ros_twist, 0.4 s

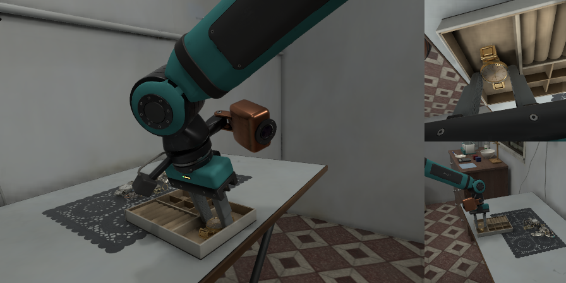R 543 -500 27, -28 -24 -93, 65 -76 -1, 37. Camera 600 -80 234, -13 -98 -17, -99 14 -5

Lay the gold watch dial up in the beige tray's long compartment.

twist: {linear: {x: -0.001, y: 0.000, z: -0.001}, angular: {x: 0.00, y: 0.01, z: 0.00}}
gripper: {position: 0.052}
